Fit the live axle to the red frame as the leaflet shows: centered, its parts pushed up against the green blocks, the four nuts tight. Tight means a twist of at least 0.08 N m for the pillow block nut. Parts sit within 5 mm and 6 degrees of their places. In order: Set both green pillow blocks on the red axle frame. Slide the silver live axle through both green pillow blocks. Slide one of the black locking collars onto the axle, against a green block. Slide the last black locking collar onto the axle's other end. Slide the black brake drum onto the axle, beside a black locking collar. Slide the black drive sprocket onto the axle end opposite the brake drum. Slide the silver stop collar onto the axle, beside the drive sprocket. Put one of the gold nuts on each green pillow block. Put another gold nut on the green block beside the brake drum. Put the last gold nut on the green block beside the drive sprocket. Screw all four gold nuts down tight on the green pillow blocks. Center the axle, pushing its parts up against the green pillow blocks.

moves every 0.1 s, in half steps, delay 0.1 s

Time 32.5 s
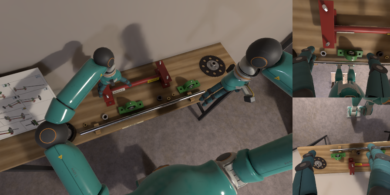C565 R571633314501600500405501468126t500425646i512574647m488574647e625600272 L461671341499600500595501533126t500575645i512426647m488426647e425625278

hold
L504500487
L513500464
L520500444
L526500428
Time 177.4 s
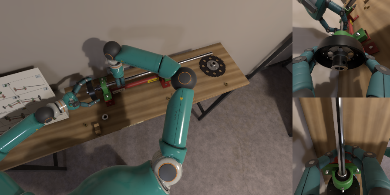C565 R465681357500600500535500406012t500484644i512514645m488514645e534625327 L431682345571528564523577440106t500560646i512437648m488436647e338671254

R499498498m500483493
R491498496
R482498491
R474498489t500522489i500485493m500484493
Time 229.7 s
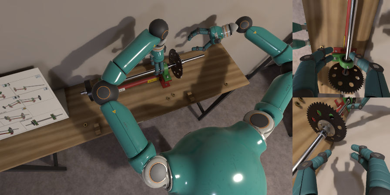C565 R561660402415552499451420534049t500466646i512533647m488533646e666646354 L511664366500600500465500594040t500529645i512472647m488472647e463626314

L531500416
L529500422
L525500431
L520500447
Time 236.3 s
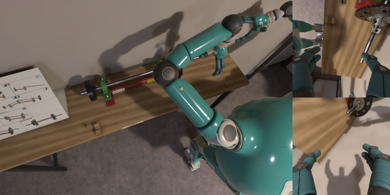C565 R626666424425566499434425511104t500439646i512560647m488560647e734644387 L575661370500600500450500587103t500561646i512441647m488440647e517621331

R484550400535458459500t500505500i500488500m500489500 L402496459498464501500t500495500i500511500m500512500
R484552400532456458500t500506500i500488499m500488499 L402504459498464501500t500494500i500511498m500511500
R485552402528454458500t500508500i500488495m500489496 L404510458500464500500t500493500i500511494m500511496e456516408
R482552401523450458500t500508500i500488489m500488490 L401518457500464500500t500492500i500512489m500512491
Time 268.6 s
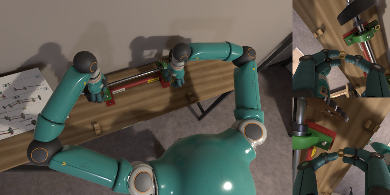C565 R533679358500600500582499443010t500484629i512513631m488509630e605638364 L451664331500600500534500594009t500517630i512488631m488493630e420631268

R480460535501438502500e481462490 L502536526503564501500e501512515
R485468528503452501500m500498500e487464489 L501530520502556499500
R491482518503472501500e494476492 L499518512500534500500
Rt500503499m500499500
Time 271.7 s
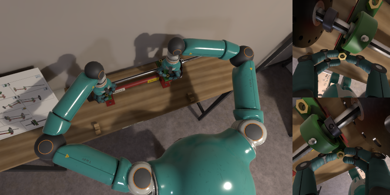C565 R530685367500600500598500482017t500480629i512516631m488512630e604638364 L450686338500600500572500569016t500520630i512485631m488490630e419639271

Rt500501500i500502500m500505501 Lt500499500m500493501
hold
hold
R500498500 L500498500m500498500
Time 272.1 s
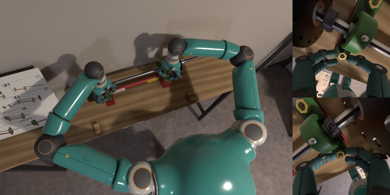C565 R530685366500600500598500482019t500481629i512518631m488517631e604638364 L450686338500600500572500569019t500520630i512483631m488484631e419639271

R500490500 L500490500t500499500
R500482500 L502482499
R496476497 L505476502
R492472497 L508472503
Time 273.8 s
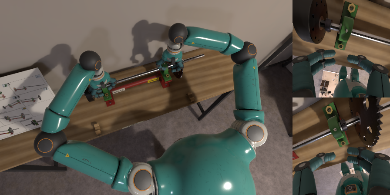C565 R528666366500600500600500508031t500475630i512523631m488523631e601629361 L450671338500600500588500548032t500525630i512476631m488477631e421634273

R498482513501432502500t500474514i500528514m500528514e494480492 L493498517500570500500t500526514i500477513m500477513
R498486517503432501500t500473511i500523508m500523508 L496496518501570502500t500527510i500473508m500473508
R496492518503430501500t500471504i500524502m500524502 L495496516503568501500t500530505i500471503m500470504
R496496518501430502500t500477501i500518501m500519501e494492497 L495498516502568499500t500521502i500476501m500476501
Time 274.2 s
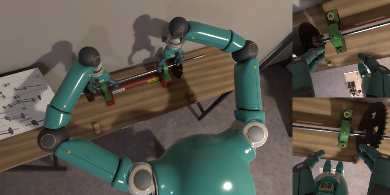C565 R528663370500600500579500561101t500441646i512558647m488558647e599627360 L449670342500600500600500492102t500560646i512441647m488441647e422635277

R496498518500432500500i500513500e495492496 L493498517500570500500t500515500i500485500m500486500
R499500519503432501500t500493500i500508500m500511499e494502501 L493496517501570502500m500491499e508492511
R498508522503430501500m500509498e494514505 L495496516501570502500m500496500e508486507
R498510522501430502500t500499500m500504499e492514506 L495496516500570500500t500501500m500499500e507492510
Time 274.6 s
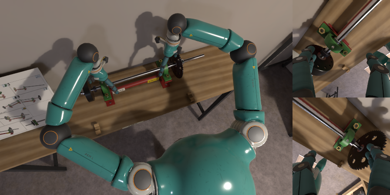C565 R527663373500600500545500589126t500426646i512573647m488573647e598626360 L448670345500600500586500449126t500574646i512426647m488425646e423635279

R496512522500432500500m500499500e492506502 L495498516500570500500m500502500e507500514
R494514523503432501500e493498499 L493498517500568500500
R495516525503432501500e494504501 L493496517500568500500e508496511
R496516522501438502500 L495496516501566502500e508490507
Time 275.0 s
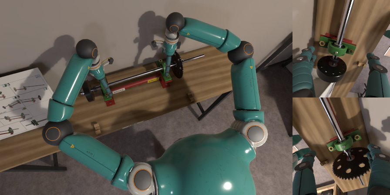C565 R526665378500600500496500600126t500425645i512574647m488574647e597627360 L447669349500600500550499413126t500575646i512426647m488427647e425634282

R497514515500462500500 L498498510501542502500e505490502
hold
hold
hold
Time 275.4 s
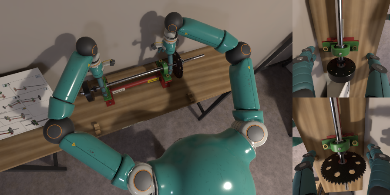C565 R525667381500600500473500596126t500425645i512574647m488574647e595629361 L446668351500600500527500404126t500575646i512426647m488426647e426633283

hold
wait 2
R510510502 L506512503
R520524503 L514526506
R527536504 L522536511
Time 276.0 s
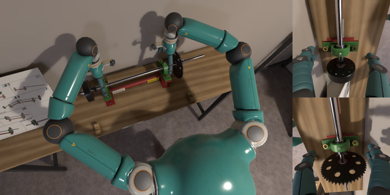C565 R526668381500600500473500596126t500425645i512574647m488574647e596630361 L446669351500600500527500404126t500575646i512426647m488426647e426633283

R531538504 L524540512
R524538503 L519540510
R516536501 L512536505
R507532501 L505532502
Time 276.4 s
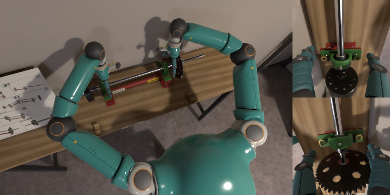C565 R532676382500600500473500596126t500425645i512574647m488574647e603633363 L451677353499600500527500404126t500575646i512426647m488426647e426636285

R501526502 L499526503
R487516509 L487514509
R474506516 L474504516
R467502515 L468502517
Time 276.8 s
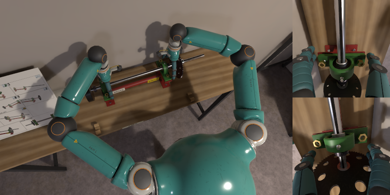C565 R531682383500600500473500596126t500425645i512574647m488574647e601636364 L450683355500600500527500404126t500575646i512426647m488426647e426639286

R467502510 L467502510
R468502508 L465502507
R460500505 L460504505t500494503
R457498495t500508504 L459506494t500489505
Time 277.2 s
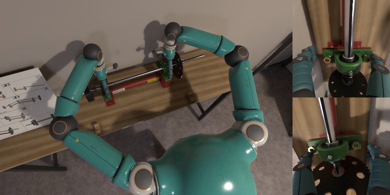C565 R527682385501600499472501596126t500418642i512574647m488574647e597637364 L446682356500600499528500404126t500583642i512426647m488426647e426639286

R468500485t500514507 L468504485t500485507
R489500474t500514506 L491502473t500486506
R506496463t500506502 L508496464t500497501
R515496465t500499500 L515496465
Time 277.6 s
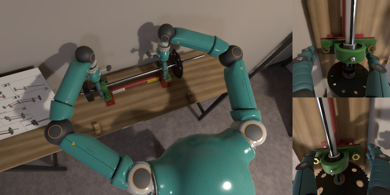C565 R520682381500600500473501596126t500427646i512574647m488574647e592637363 L439683353500600500527500404126t500572647i512426647m488426647e423639282

R518500475t500496499 L518500475t500503499
R524502485t500497499e531494499 L524502485t500503499
R530502489e533492499 L530502489i500505501e500492496
R534502491m500495502 L533502490i500507502
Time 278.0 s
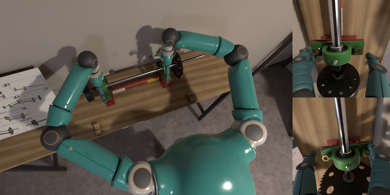C565 R525682376500600500473500596126t500425646i512576646m488578645e600635363 L444683348499600500527500404126t500574646i512420644m488426646e422639278

R537502492 L539500493499502498500i500509503
R539502505i500490504 L542498503i500509504m500508504
R535500515i500484506m500500501 L539496514i500504502m500515507
R517500527i500484506m500501500 L518498527i500499500m500517508
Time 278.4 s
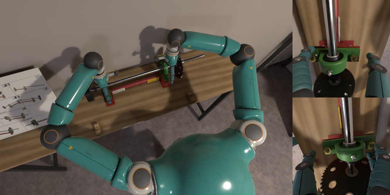C565 R531682376500600500473500596126t500425646i512584642m488573647e605635363 L450683348500600500528500404126t500575646i512427647m488414641e422638279

R497498538i500494502 L497498538
R483500536i500501500 L483500536m500501500
R475500526i500504499 L475500526m500497499
R470500516 L470500516
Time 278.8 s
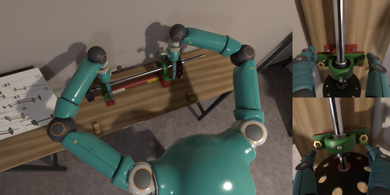C565 R531682382500600499473501596126t500425646i512570647m488574647e603636364 L451683354500600499527499404126t500575646i512427647m488430648e426639285

R468502508 L467502510i500499500
R465502507 L463504508
R457500504 L457504504
R460500496t500509504 L459506494t500489505
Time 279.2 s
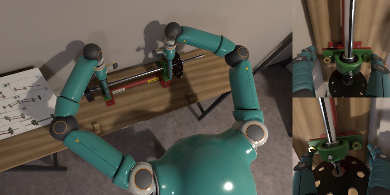C565 R527682384501600499472501596126t500418642i512573647m488574647e597637364 L446682356500600499528499404126t500584642i512426647m488426647e426639286

R470500486t500514506 L469506484t500485507
R491500473t500513506 L491502473t500487506
R506496463t500505502 L508496464t500496502
R515496465t500499500 L515496465t500500499
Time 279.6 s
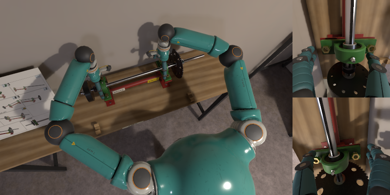C565 R520682381500600500473501596126t500427646i512574647m488574647e592636363 L439683353500600499527499404126t500572647i512426647m488426647e423639282

R518500475t500497499 L520500474t500503499
R524504485t500497499 L526502484t500503498
R530504489t500498499m500497501 L530502489t500503499i500505502e502492499
R534502491m500494502 L532502492i500507502
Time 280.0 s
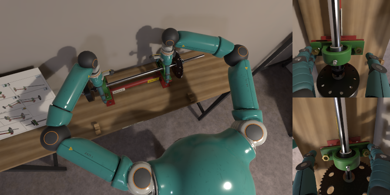C565 R525682376500600500473500596126t500426646i512576646m488579645e600636364 L444683347500600500527500404126t500574646i512420644m488425647e422639278

R537502494e535492498 L537502494i500509503
R539500505i500489505e530494498 L542500503i500508503m500507503
R534498514i500484507m500500501 L539496514m500514506
R517500527i500484507m500501500 L518498527i500500501m500518507
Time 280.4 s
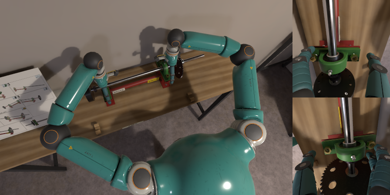C565 R531682376500600500473500596126t500425646i512584642m488573647e605635363 L450683348500600500528500404126t500575645i512428647m488414641e422638279

R498498539i500494503 L497498538i500498500m500510504
R483500536i500501500 L483500536i500497499m500501500
R475500526i500504499 L475500526m500497499
R470500516 L470500516m500496499
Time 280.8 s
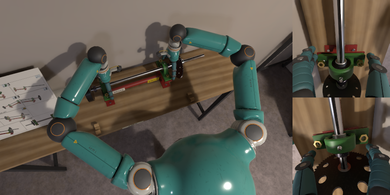C565 R531682382500600499473501596126t500425646i512571648m488574647e603636364 L451683354500600499527499404126t500575646i512427647m488430648e426639285

R467502510i500502499 L467502510
R465502507 L463504508
R459500503t500504502 L457504504t500494503
R460500496t500509504 L460506496t500489505
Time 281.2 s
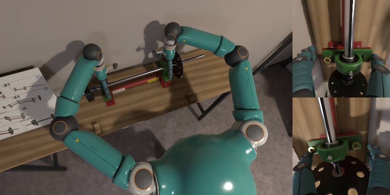C565 R527682384501600499472501596126t500417642i512574647m488574647e597637364 L446683356500600499528499404126t500584641i512426647m488426647e426639286

R470502486t500514507 L470506486t500485507
R491500473t500513506 L492502472t500486506
R506496463t500506502 L509496461t500495502
R515496465t500499499 L515496463
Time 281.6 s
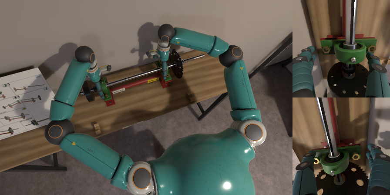C565 R520682381500600500473501596126t500427647i512574647m488574647e592637363 L440683353500600499527499404126t500573647i512426647m488426647e423640282

R518500475t500496498 L518500475t500502499e493494481
R524502485 L525502487t500504499e497494490
R530504489m500497501 L531502491t500504498i500505502e500494496
R534502491m500495502 L533502490i500507503
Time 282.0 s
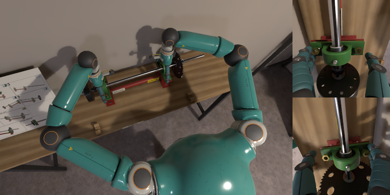C565 R524682376500600500473500596126t500426646i512574647m488578645e598636364 L444683348500600500527500404126t500572647i512421644m488426647e422639278

R537502494i500495502m500494502 L537502492i500508503
R539500505i500489505 L542500503i500508504m500509504
R534500514i500484507m500499500 L540496515i500505502m500515506
R517500527i500484507m500501500 L518498527i500501500m500518507
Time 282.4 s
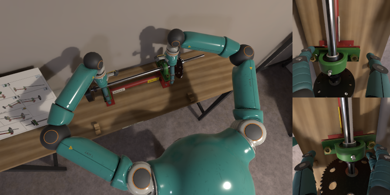C565 R531682376500600500473500596126t500425645i512583642m488573647e605636364 L450683348500600500528500404126t500575645i512427647m488414641e422638279

R502498538i500495502 L499498537i500498499m500510504
R496500527i500501500 L496500527m500500501
R498500510i500504498 Lm500497499
Lm500496499
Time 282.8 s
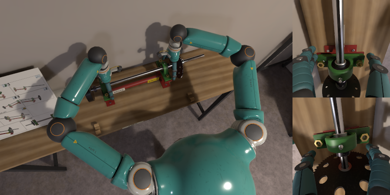C565 R533682382500600499473501596126t500425645i512571648m488574647e605637364 L452683353500600499527499404126t500575645i512427647m488430648e426638285

Ri500502499
hold
hold
R487500509 L487500509
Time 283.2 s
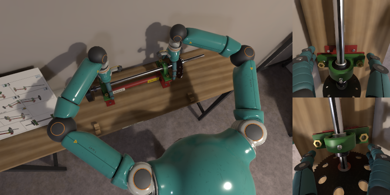C565 R533682382500600500473500596126t500425645i512574646m488574647e605637364 L452683353500600500527500404126t500575645i512427647m488426647e426638285

R473500518 L473500518
R466502518e465496498 L466502518
R467504510 L468504512
R465502507 L465504507
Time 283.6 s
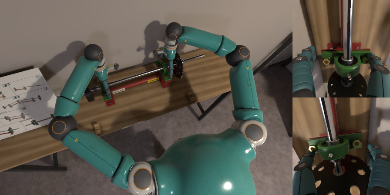C565 R528682385501600499472501596126t500421643i512574646m488574647e598637364 L447683357500600500528499404126t500580643i512427647m488426647e426639286

R459500503t500505502 L457504504t500494503
R460500496t500510505 L457502495t500490505
R468502487t500515507 L468504487t500485508
R491502473t500514506 L491502473t500486507
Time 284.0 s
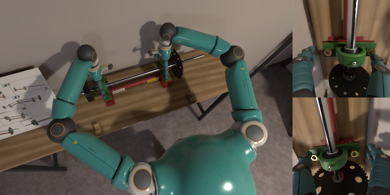C565 R521682383500600499472501596126t500420643i512574646m488574647e593637363 L440683355500600500528500404126t500579644i512427647m488426647e425639285

R507496462t500505502 L509496461t500495502
R515496465t500498499 L517498464
R518498475 L518500475
R525502487 L524502485t500503499
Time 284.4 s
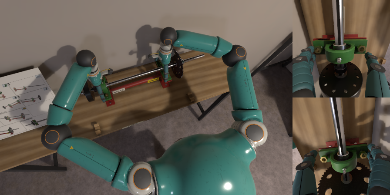C565 R522682377500600500473500596126t500428646i512574646m488576646e595636363 L442683349500600500527500404126t500571647i512424646m488426647e422639279

R531504491t500498499 L531502491t500504499
R533502490t500499500m500496502 L534502491t500503499i500506503
R535502493m500495502 L537502494t500502499i500507503e505492504
R539500505i500490505 L540498504i500507503m500510504
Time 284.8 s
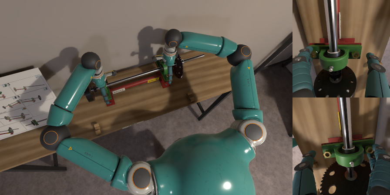C565 R527682375499600500472499596126t500425645i512584642m488575646e601636364 L446684347500600500529500404126t500575646i512423646m488416642e422639278

R535500515i500485507m500499500 L537496515i500506502m500515506
R517500527i500484507m500501500 L518498527i500501500m500518507
R497498538i500494502 L497500538i500498499m500509503
R483498536i500501500 L483500536m500500501
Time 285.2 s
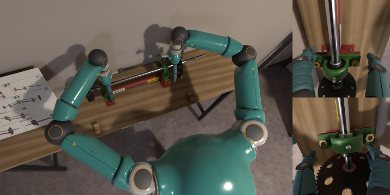C565 R532682381500600500473500596126t500425646i512570648m488574647e605637364 L452683352500600500527500404126t500575646i512428647m488430648e425638284

R475500526i500504499 L475500526m500496499
R470502516i500503499 L470500516m500496499
R466502509 L467502510
R465502507e469494496 L463502508
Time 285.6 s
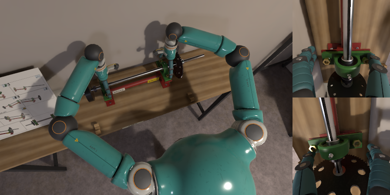C565 R528682384501600499473501596126t500422645i512574647m488574647e599637364 L448683356500600499527499404126t500578644i512427647m488427647e426639286

R460500505t500505502 L457504504t500495502
R460500496t500510505 L457504495t500489505
R468502487t500514507 L469506484t500484507
R489502474t500514506 L491502473t500486506
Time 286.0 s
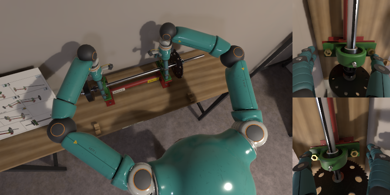C565 R521682383500600499472501596126t500420644i512574647m488574647e593637363 L440683355500600499528499404126t500579644i512427647m488426647e425639285

R507496462t500505502 L507496462t500494502
R515496465t500499499 L515498465
R518500475t500496498 L518500475t500501500
R524504485 L525502487t500503499
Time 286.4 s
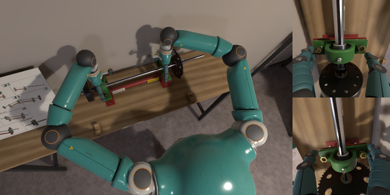C565 R522682377500600500473500596126t500428647i512574647m488576646e595636363 L442683349500600500527500404126t500570647i512424646m488426647e422639279

R531502491m500497501 L531502491t500504499
R534502491m500495502 L534502491i500506503
R537502492m500494502 L537502492
R539502505i500490504 L542498503t500501499i500507503m500509503
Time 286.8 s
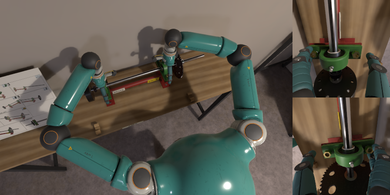C565 R528682375500600501472499596126t500425645i512586641m488574647e603636364 L447684347500600500529500404126t500574646i512424646m488415641e422639278

R535500515i500485507m500499500 L539496514i500506502m500514506
R517500527i500484506m500501499 L518498527i500501500m500517507e518494529
R497498538i500494502 L497498538i500498499m500508503
R483498536i500501500 L483498536m500500501
